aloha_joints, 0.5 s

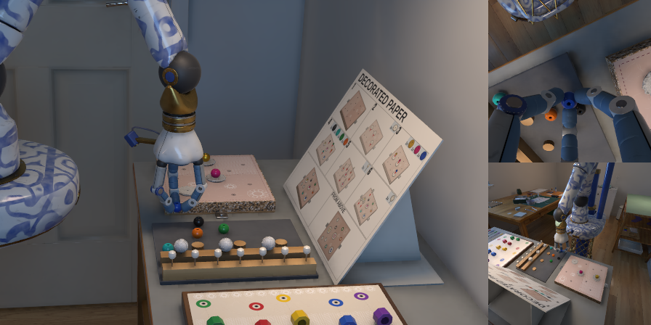R joints -34 32 -38 129 40 30 -70, 408 7 836, 0 0 -100, 82 58 0, 15, tips 0 -16 146, 13 8 146, -13 8 146. Torso joints 522. Base. Camera 254 -1365 1474, 18 91 -37, 98 -18 5
[-0.592, 0.558, -0.657, 2.259, 0.697, 0.531, -1.228, 0.11, 0.000, -0.016, 0.146, 0.013, 0.008, 0.146, -0.013, 0.008, 0.146, 0.522, 0.000, 0.000, 0.000]

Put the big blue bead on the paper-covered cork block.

[-0.865, 0.603, -0.716, 2.091, 0.639, 0.678, -0.899, 0.00, 0.000, -0.009, 0.144, 0.005, 0.003, 0.142, -0.005, 0.003, 0.142, 0.522, 0.000, 0.000, 0.000]
